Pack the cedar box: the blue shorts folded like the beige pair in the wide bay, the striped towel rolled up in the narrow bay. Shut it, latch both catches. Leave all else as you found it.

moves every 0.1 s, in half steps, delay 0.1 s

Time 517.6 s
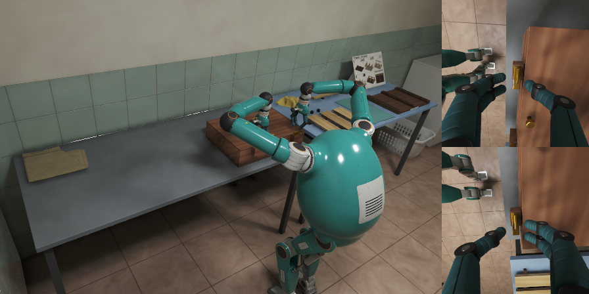C533 R634738682500600501445500584026t500478645i512521647m488522646e708678694 L572737642500600500445500584026t500522646i512478646m488479647e525683584

R500524498t500501500i500499500m500500501 L498522504t500498499i500501500m500502499
R500526500498500500500t500504499i500496499m500497500 L498524504t500495498i500503499m500504498
R498526500t500501500i500499500m500498500 L500526502500502500500t500499500i500502500m500501500
R498526500t500503499i500497499 L500528500
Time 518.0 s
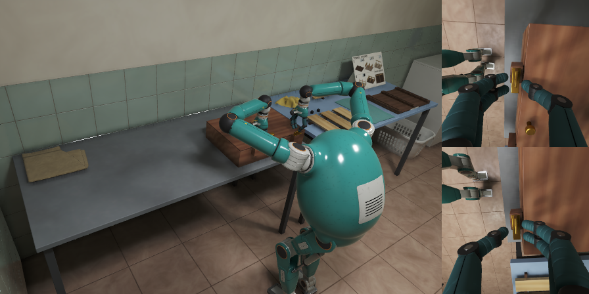C533 R634744682500600500446500584020t500481645i512518646m488519647e707681695 L571743643500600500446500584018t500517645i512481646m488483646e525686584

R500522500t500500501i500501500 L500524500t500502501m500499501
R500520500 L500520500
R500512500 L500512500
hold
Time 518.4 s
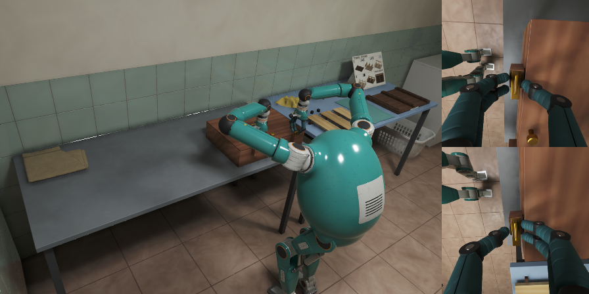C533 R634748682500600500445500584020t500481646i512518646m488518646e707683695 L571747643500600500446500584020t500519645i512482646m488482647e524688585

hold
Rt500505499i500496500m500496500 Lt500496500i500504500m500504500
Rt500506499m500495500 Lt500495500m500505500
Rt500506500i500496500 Lt500495500i500504500m500505500
Rt500505500i500495500m500495500 Lt500495500i500505500m500505500
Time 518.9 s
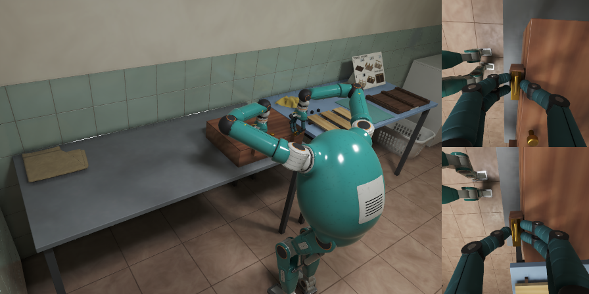C533 R634748682500600500445500584011t500486645i512515646m488515646e707683695 L571747643500600500446500584012t500515645i512485646m488486647e524688585

Rt500504500m500495500 Lt500495500m500505500
Rt500505500i500495500m500495500 Lt500495500i500505500m500505500
Rt500505500i500495500m500495500 Lt500499500i500505500m500505500
Rt500500501i500495500m500500499 Lt500501500i500505500m500505500
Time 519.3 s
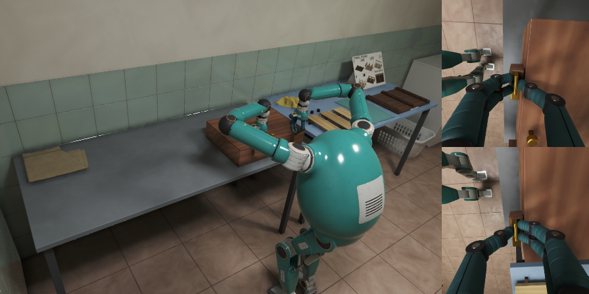C533 R634748682500600500445500584003t500490646i512511647m488511647e707683695 L571747643500600500446500584004t500511646i512490647m488491647e524688585

Rt500503499i500498499m500497499 Li500505500m500501499
Rt500508496i500495497m500494497 Lt500494498i500501499m500503498
Rt500513493i500491495m500490496 Lt500489496i500504498m500506497
Rm500490496 Lt500484493i500507496m500509496
Rt500512494i500490496m500489496 Li500509496m500510496
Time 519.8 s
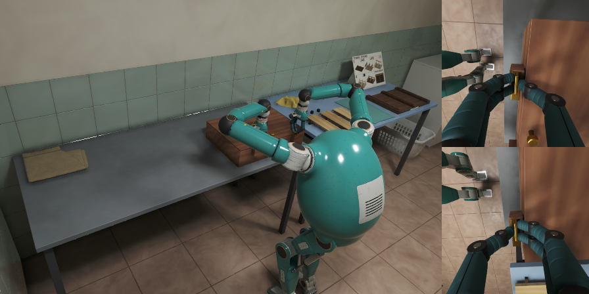C533 R634748682500600500445500584001t500492645i512510646m488510646e707683695 L571747643500600500446500584002t500511646i512491647m488492647e524688585

hold
Lt500487494i500509496m500511496
Rm500490496
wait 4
R500500500500496500500 L502500500500494500500
R500500500502490500500 L502500500500488500500
R500500500502484500500 L502500500500484500500e500490496
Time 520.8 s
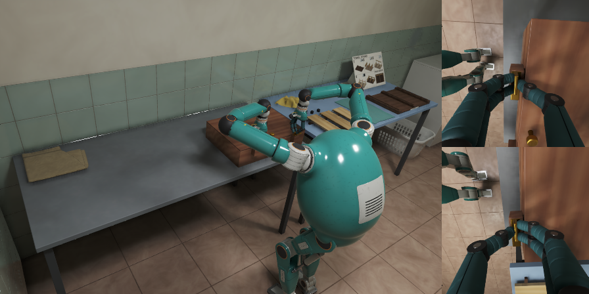C533 R634748682500600500444500583001t500492645i512510646m488509646e707683696 L571747643500600500444500583001t500510645i512492646m488492647e524688585

R500500500500478500500 L502500498500480500500
R500500500500472500500 L502500500500472500500
R500500500500468500500 L502500500500468500500
R500500500500468500500 L502500500500466500500
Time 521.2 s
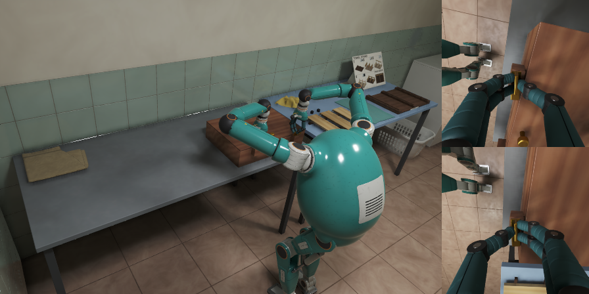C533 R634748682500600501429500571001t500492645i512510646m488509646e707683696 L571747643500600500430500571001t500510646i512492646m488492647e525687585

R500500500500466500500 L502500500500466500500
R500500500500466500500 L502500500500466500500
R500500500500466498500 L502500500500466500500
R500500500500466498500e498498498 L502500500500466500500
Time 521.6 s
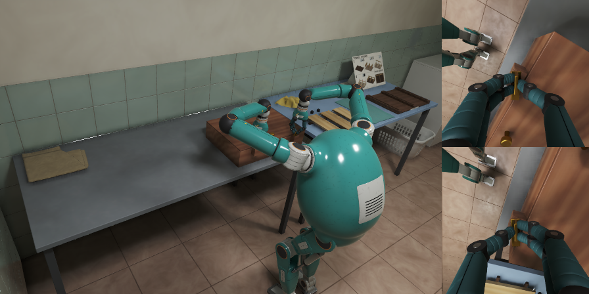C533 R634748682500600500414500550001t500491645i512510646m488509646e707684696 L571747643500600500414500551001t500510646i512492646m488492647e525686585

R500500500500466500500 L500500500500464500500
R500500500500466500500 L502500498500464500500e502492500
R500500500500466500500 L502500500500466500500
R498500500500466500500 L500500500500466500500
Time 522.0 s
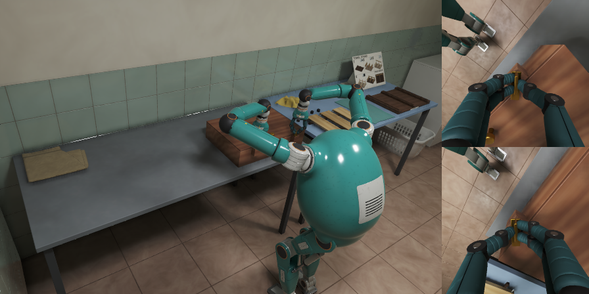C533 R634748682500600500404500526001t500491645i512510646m488509646e707685696 L572747643500600500403500526001t500510646i512492646m488493647e525685585

R498500500500466500500 L500500500500466500500
R498500500500466498500 L502500500500466500500
R500500500500466498500 L502500500500466500500
R498500500500468500500 L500500500500466500500
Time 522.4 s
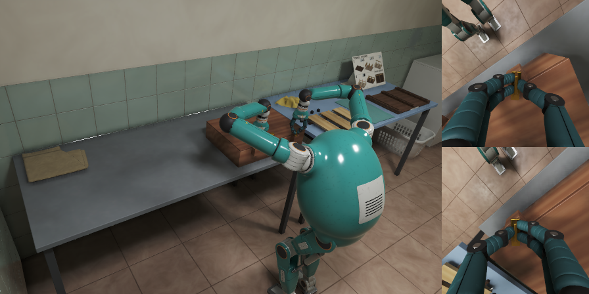C533 R634748682500600500400500500001t500491645i512510646m488509646e707686696 L572747643500600500400500500001t500510646i512492646m488493647e525685585

R498500500500468500500e500498502 L500500500500466500500
R498500500500466500500 L500500500500466500500
R498500500500466500500 L502500500500466500500
R498500500500466500500t500513494m500492497 L502500498500466500500
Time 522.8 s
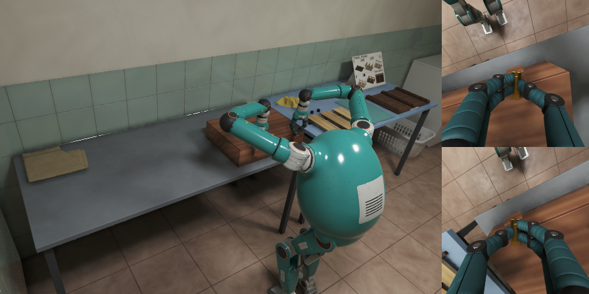C533 R634748682500600500403500475001t500491645i512509646m488508646e707686696 L572747643500600500403500474001t500510646i512492646m488492647e525684584

R498500502500466500500 L500500498500468500500
R498500500500470500500 L500500500500472500500
R498500500500476500500 L500500500500476500500
R498500500500482500500 L502500498500480500500
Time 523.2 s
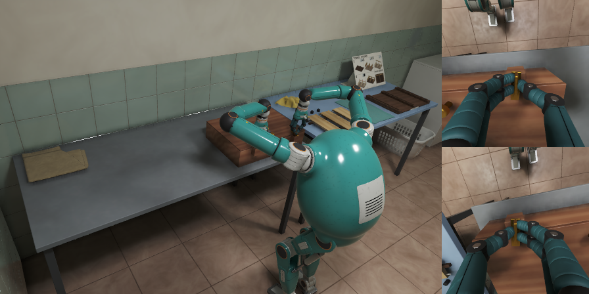C533 R634748682500600500412500453001t500491645i512509646m488508646e707687696 L572747644500600500412500453001t500510646i512492646m488492647e525684584

R498500500500488500500 L502500498500486500500
R498500500500494500500
hold
hold
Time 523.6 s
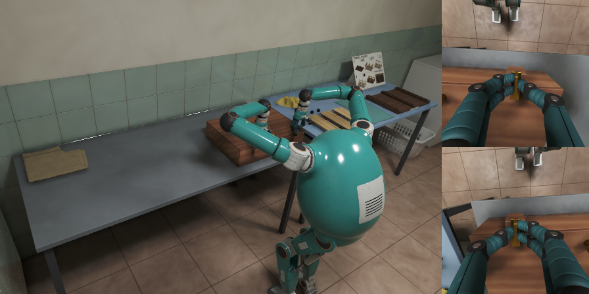C533 R634748682500600500416500446001t500491645i512509646m488508646e707687696 L572747643500600500416500445001t500510646i512492646m488492647e525684584

hold
R500500500500500500500 L500500500500500500500
hold
hold
hold
R500500500500500500500 L500500500
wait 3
R498500500t500509496i500494498m500495498 Lt500491496i500506497m500507497
R498500500500502500500t500503499i500498499m500498499 L500500498498502500500t500497499i500502499m500502499
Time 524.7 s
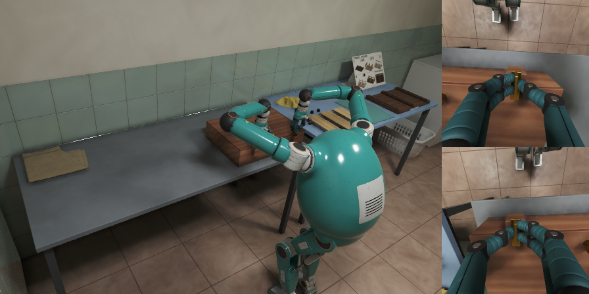C533 R634748682500600500416500445001t500491645i512509646m488509646e707687696 L571747644500600500416500445001t500510646i512492646m488492647e525684584

Rt500499500i500501500m500501500 Lt500501500i500499500m500499500
R498500500t500498500i500502500m500502500 Lt500502500i500498500m500498500
R498498500t500497500i500504500m500503500 L500498498t500504500i500497500m500497500
R498496500t500495500i500505500m500505500 L500494500t500504500i500496500m500495500
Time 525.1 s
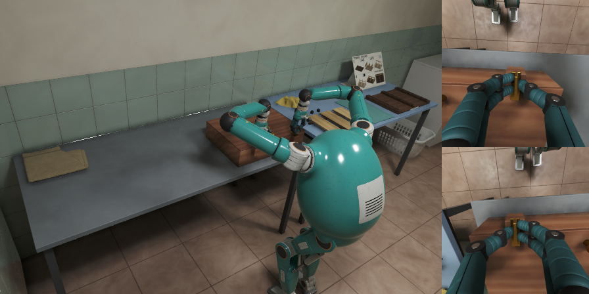C533 R634748682500600500416500446006t500488646i512511646m488511646e707687696 L572747643500600500416500446006t500513646i512490646m488490647e525684584

R500488500t500486499i500513500m500513500 L500488500t500512500i500487500m500486500
R502478500t500479499i500520500m500520500 L500480500t500519499i500480500m500480499
R502468498t500480500i500520500m500521500 L500470498500502500500t500520499i500478500m500479499
R502460496 L500460496500504500500t500514500
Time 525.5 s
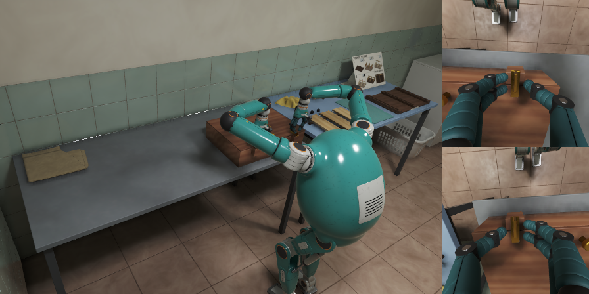C533 R634743682500600500416500446041t500470645i512529647m488528647e707685696 L572743643500600500415500447040t500530645i512473647m488473647e526682584

R506452494 L501452490500506500500t500507500
R511446491 L503446486500508500500i500497500
R515440487 L505442480500510500500
R517440485 L506442474500512500500
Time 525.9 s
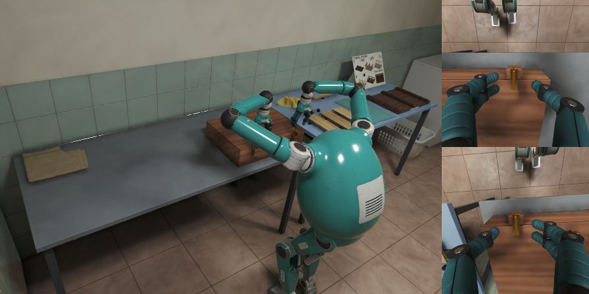C533 R636731680500600500416500446054t500464646i512535646m488535646e709680694 L572731640500600500412500452054t500536645i512465647m488465646e526677581

R519446483 L506448472498514500500
R519452483e513472487 L506454474498514500500
R517464485 L506464478500510500500
R513474487500500500500 L507474481
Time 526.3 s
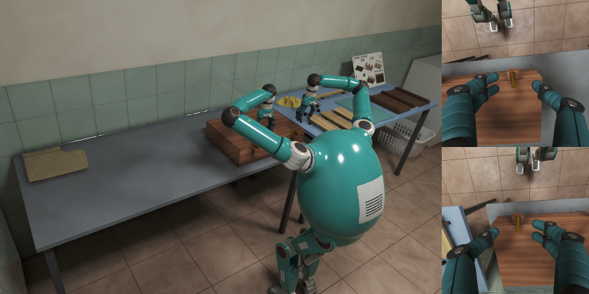C533 R640721677500600500416500446054t500464646i512535646m488535646e712675692 L574721634500600500408500461055t500537645i512465647m488465646e526673577

R509486491 L503486488498502500500
R506492496 L502492494
L500498498500500500500
hold
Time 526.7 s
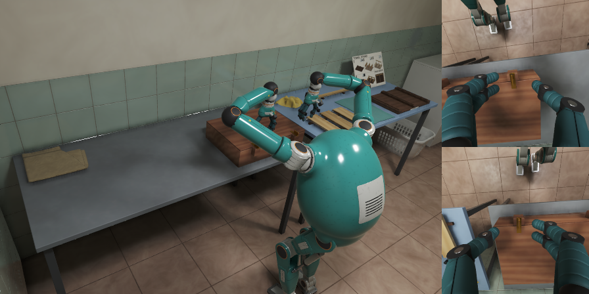C533 R642718676500600500416500446054t500464646i512535646m488535646e713674691 L574718632500600500408500461055t500537645i512465647m488465646e526672576

L500500500
hold
hold
hold
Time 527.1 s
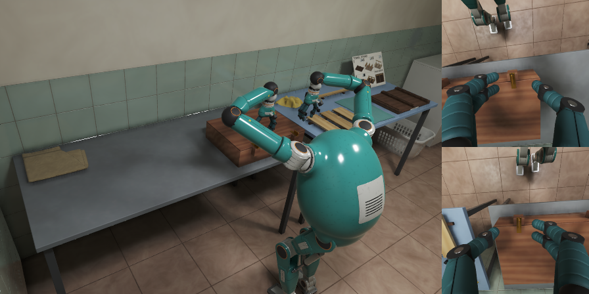C533 R642719676500600500416500446054t500464646i512535646m488535646e713674691 L574718632500600500408500461055t500537645i512465647m488465646e526672576

hold
hold
hold
hold
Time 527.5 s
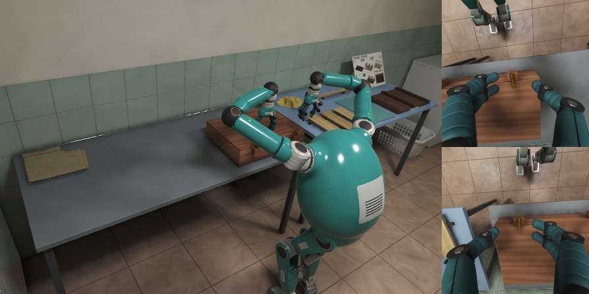C533 R642719676500600500416500446054t500464646i512535646m488535646e713674691 L574718632500600500408500461055t500537645i512465647m488465646e526672576

done
